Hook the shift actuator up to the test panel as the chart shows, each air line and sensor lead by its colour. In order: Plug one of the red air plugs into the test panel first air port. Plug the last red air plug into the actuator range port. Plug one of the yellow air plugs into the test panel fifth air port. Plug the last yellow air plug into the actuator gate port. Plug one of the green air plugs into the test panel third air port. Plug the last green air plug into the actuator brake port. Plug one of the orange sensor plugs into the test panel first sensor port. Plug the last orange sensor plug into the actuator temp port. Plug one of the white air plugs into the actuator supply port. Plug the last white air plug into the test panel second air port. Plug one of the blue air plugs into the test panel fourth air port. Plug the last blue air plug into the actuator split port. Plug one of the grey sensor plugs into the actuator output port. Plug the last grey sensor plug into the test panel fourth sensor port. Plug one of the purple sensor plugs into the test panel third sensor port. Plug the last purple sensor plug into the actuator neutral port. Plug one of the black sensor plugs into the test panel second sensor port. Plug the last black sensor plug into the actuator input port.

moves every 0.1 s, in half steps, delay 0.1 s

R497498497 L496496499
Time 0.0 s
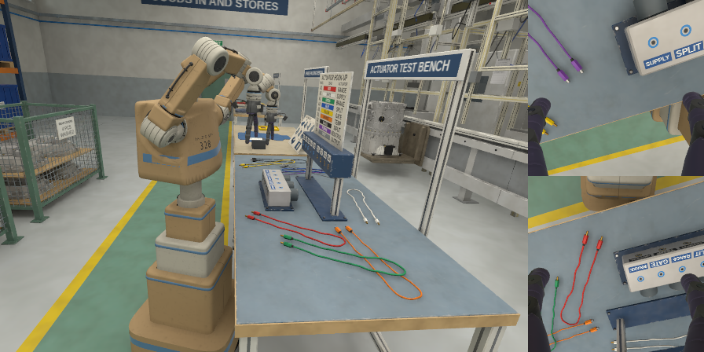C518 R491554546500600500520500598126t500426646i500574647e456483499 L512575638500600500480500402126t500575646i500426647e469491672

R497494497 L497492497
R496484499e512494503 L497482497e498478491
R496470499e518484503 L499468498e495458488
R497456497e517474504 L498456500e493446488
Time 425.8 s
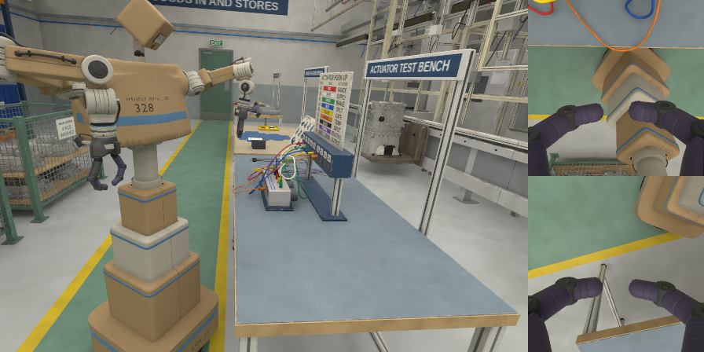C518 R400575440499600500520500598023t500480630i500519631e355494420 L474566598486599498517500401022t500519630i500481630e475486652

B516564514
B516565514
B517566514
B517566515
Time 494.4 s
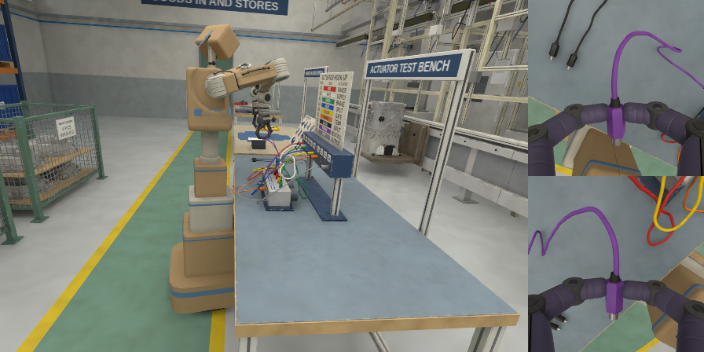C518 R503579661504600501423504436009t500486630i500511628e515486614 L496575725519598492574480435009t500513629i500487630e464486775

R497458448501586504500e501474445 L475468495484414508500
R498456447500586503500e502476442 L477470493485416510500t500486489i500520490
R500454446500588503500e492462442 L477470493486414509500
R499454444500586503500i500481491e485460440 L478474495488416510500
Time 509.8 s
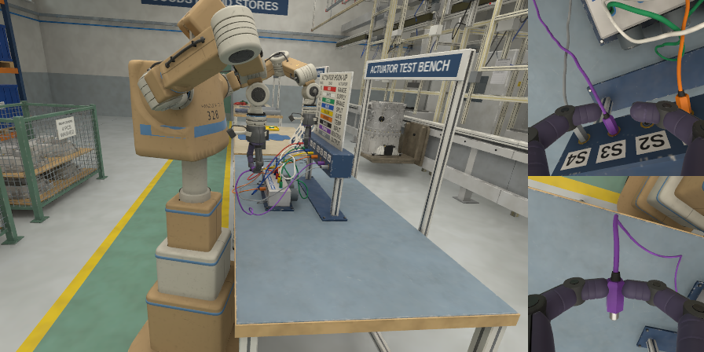C518 R497569465500600500470500595009t500487629i500512629e485480417 L547565561501599489537509592025t500521629i500480631e514478614

R506544488501510498500 L452502554498582490500
R506542489501510498500 L456500549502582488500
R504542488498510499500 L461500545504580488500e474490541
R504542488498508499500 L464500544506580489500e475490535
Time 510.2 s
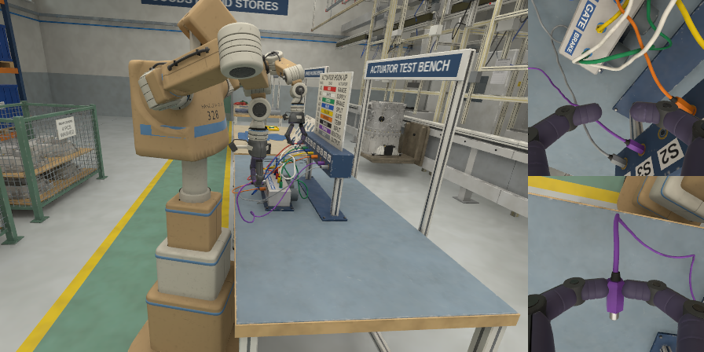C518 R499579462500600500477500597009t500487629i500512629e488487416 L537566572504599487583504555025t500521629i500480631e508477627

R505544487501508498500 L466500543506580488500e477500535
R505542487501508498500 L469500542508582488500e482512536
R504542488501508498500 L472500542510582489500
R506542489501508498500 L476500542509580491500
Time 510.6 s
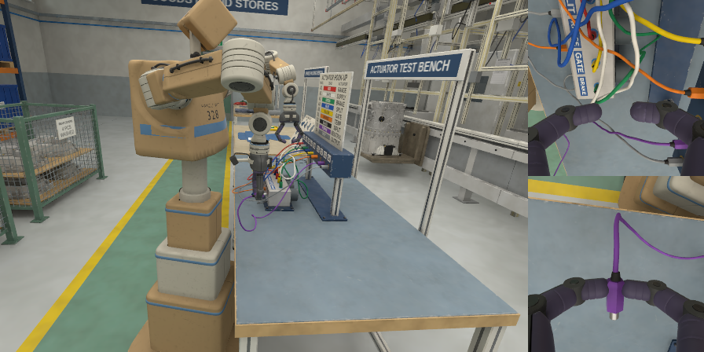C518 R500589460500600500483500599009t500487629i500512629e489494414 L531567582505599489600495498025t500521629i500480631e503478635

R506540489500506500500 L477500540511580492500
R503534490500504500500e504518502 L479502541512578495500
R501520494e503512504 L481502544513580498500
L482502547512580499500
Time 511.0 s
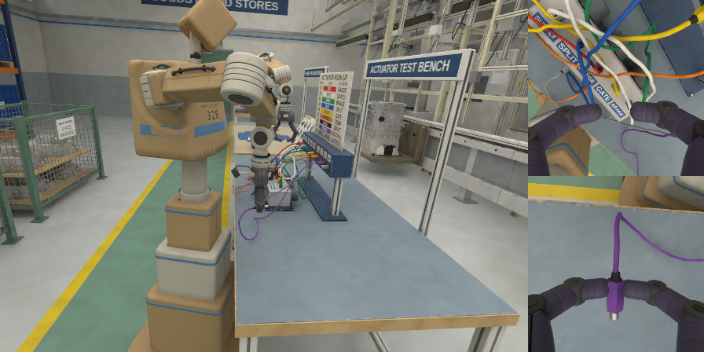C518 R502597458499600500487500599009t500487629i500512629e490499414 L528567590506600492586491449025t500521629i500480631e499479640

L487502552512580504500e489498512
R496498498 L489504555512576506500
L493502535509548505500
L496500512504518502500
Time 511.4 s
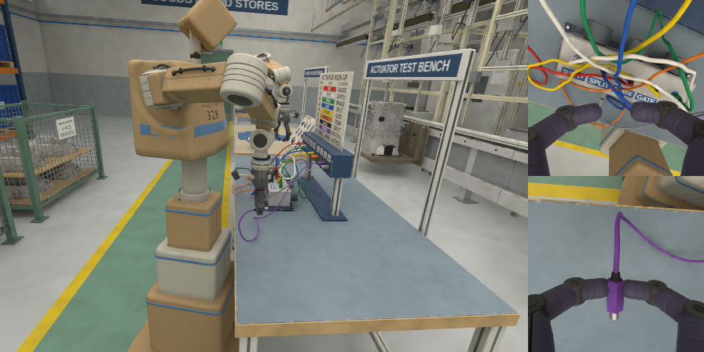C518 R502597458500600500487500599009t500487629i500512629e490499414 L525569602500600499540499408025t500521629i500480631e496480644

hold
hold
hold
hold
L497496496
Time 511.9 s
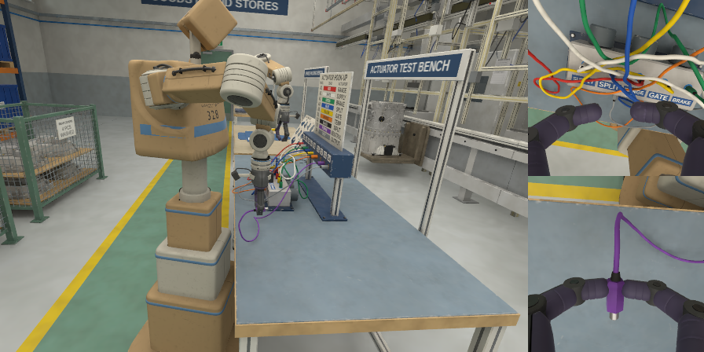C518 R502597458500600500487500599009t500487629i500512629e490499414 L525569603500600500537500407025t500521629i500480631e496480644

R497498496
hold
hold
hold
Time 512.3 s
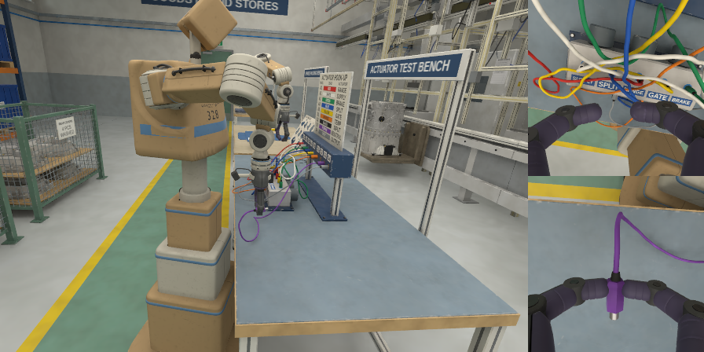C518 R502597457500600500487500599009t500487629i500512629e489499414 L525569602500600500537500407025t500521629i500480631e496479644

B499501500
B498507500
B495514501
B492522502
B489529502
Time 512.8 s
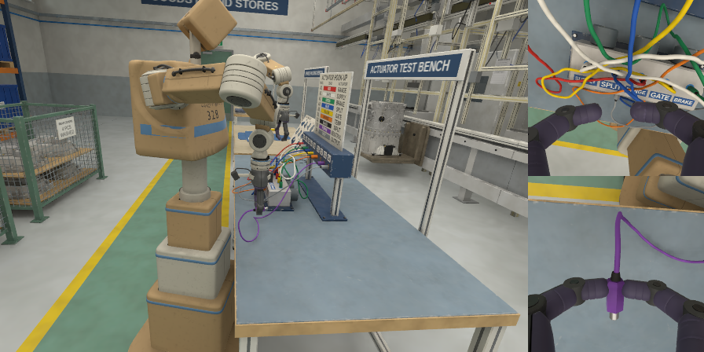C518 R501598460500600501487499599009t500487629i500512629e489499417 L524568605500600500537500407025t500521629i500480631e495479647

R497494505498500499500 B487536502
B485542503
B482548504
R498498504 B481550504
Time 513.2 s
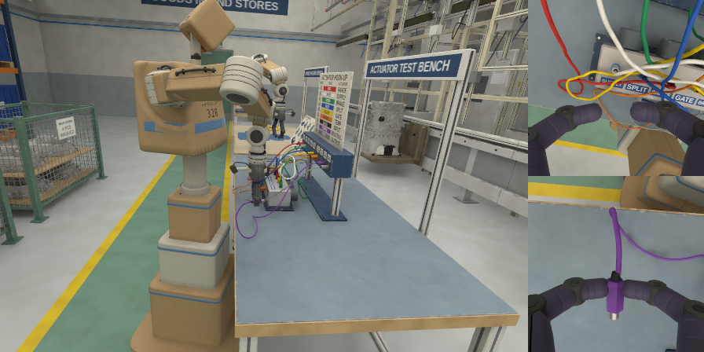C518 R498597479500600500486500599009t500487629i500512629e486499438 L520568624500600500538500407025t500521629i500480631e489479668

B480553504
Rt500514490i500480488 B479555504
B479557504
B480556504
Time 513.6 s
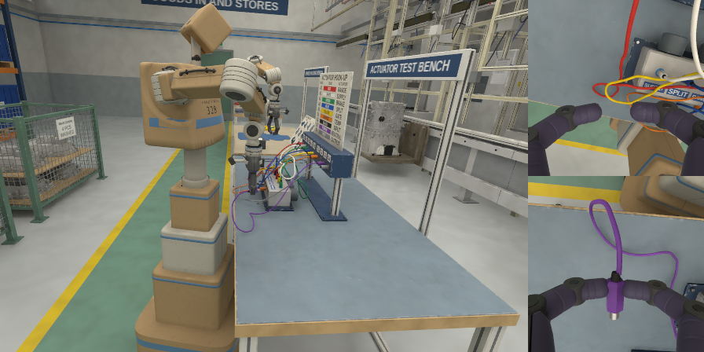C518 R494598500500600500485500599009t500487629i500512629e483499457 L514569646500600500539500408025t500521629i500480631e484479687

B480555504
B480552504
B481549504
B484544504
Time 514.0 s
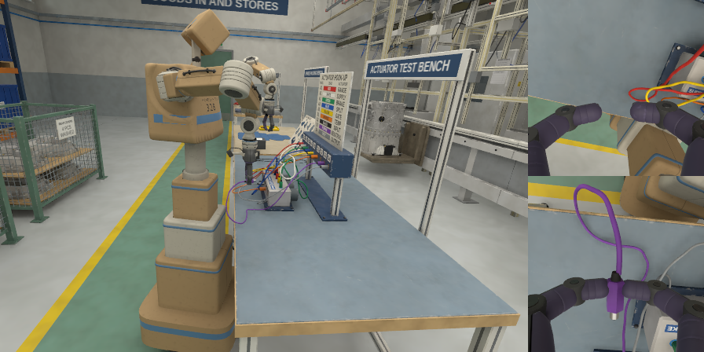C518 R488597529500600500483500599009t500487629i500512629e477499487 L507569674500600500540500408025t500521629i500480631e475479717

B486538503
B488532502
B491525502
B494518502
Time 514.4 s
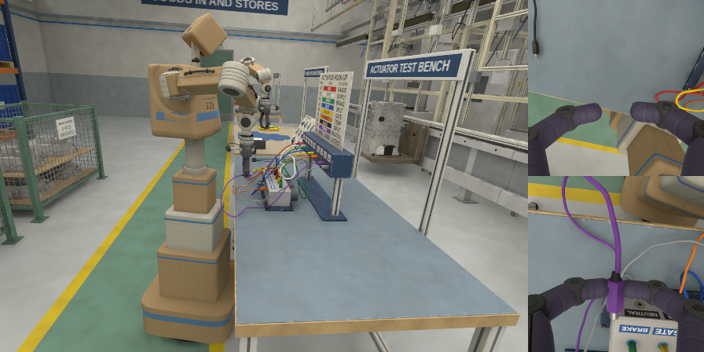C518 R485597544500600500483500599009t500487629i500512629e475499499 L502569690500600500541500409025t500521629i500480631e472479729

B496510501
hold
hold
hold
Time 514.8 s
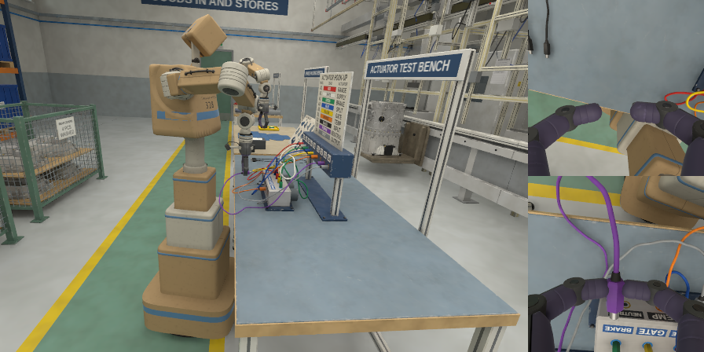C518 R484597549500600500482500598009t500487629i500512629e474499505 L501569695500600500541500409025t500521629i500480631e470479735

hold
hold
hold
hold
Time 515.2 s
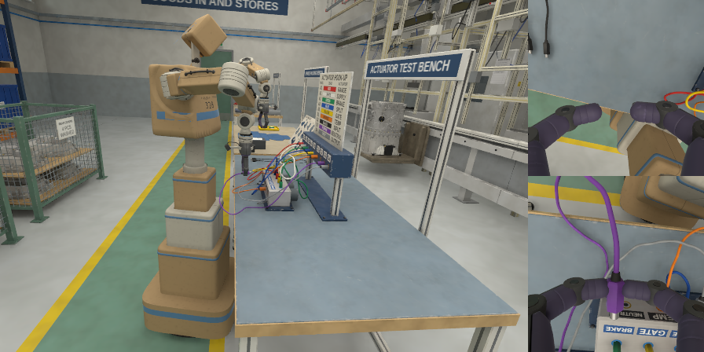C518 R484597549500600500482500598009t500487629i500512629e474499505 L501569695500600500541500409025t500521629i500480631e470479735

hold
R514522515501502503500
R534546533500504504500
R546564545498506508500
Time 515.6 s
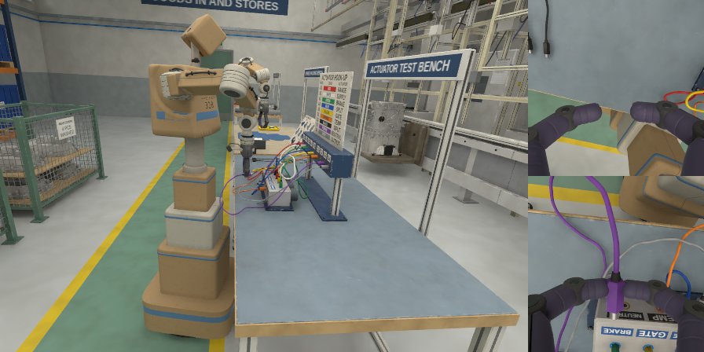C518 R486601551498600500483500599009t500487629i500512629e475501506 L500569695500600500541500409025t500521629i500480631e470479735

R547574546498508511500
R540576530499508509500
R530572513499506506500
R521562500500504504500
